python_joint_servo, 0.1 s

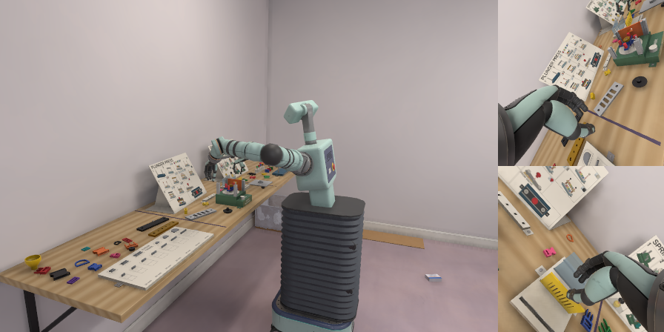R joints 53 51 -24 96 75 -96 59, 616 -261 120, 0 0 -100, 100 9 0, 22, tips 13 22 105, 20 56 105, 6 56 105. L joints 119 113 -103 113 128 -61 7, 465 387 251, 0 0 -100, -88 48 0, 23, tips 12 -22 105, 20 -57 105, 6 -57 105. Torso joints 190. Base. Camera -335 1812 687, 38 -90 -22, -92 -39 1
right.servo_j([0.934, 0.885, -0.415, 1.670, 1.303, -1.669, 1.031])
right.gripper.move(0.022)
right.move_thumb(0.013, 0.022, 0.105)
right.move_index(0.020, 0.056, 0.105)
right.move_middle(0.006, 0.056, 0.105)
left.servo_j([2.074, 1.975, -1.801, 1.978, 2.229, -1.065, 0.130])
left.gripper.move(0.023)
left.move_thumb(0.012, -0.022, 0.105)
left.move_index(0.020, -0.057, 0.105)
left.move_middle(0.006, -0.057, 0.105)
torso.move(0.190)
base.move(0.000, 0.000, 0.000)

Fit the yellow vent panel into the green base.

right.servo_j([0.904, 0.869, -0.432, 1.648, 1.216, -1.639, 1.075])
left.move_thumb(0.012, -0.021, 0.105)
